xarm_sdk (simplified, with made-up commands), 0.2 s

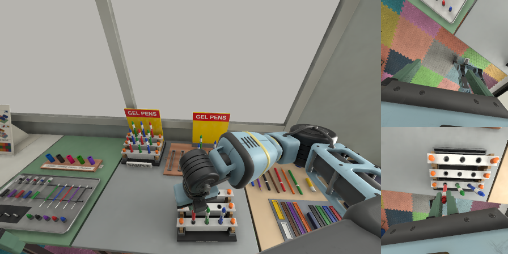R 333 -96 179, 13 0 -99, -1 -100 0, 11. L 327 382 237, 1 0 -100, 0 -100 0, 110. Base. Head -16 36. Camera 119 -24 648, 78 -22 -59, -27 -96 0
right.set_servo_cartesian([333.2, -96.0, 179.2, 179.9, -7.4, -0.3])
right.set_gripper_position(85)
left.set_servo_cartesian([326.9, 382.0, 236.6, -179.7, -0.4, 0.0])
left.set_gripper_position(850)
base.move(0.0, 0.0, 0.0)
head.move(-15.9, 36.1)

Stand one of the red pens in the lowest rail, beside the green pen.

right.set_servo_cartesian([333.5, -95.2, 168.2, 180.5, -7.0, -0.4])
right.set_gripper_position(63)
head.move(-16.0, 36.2)
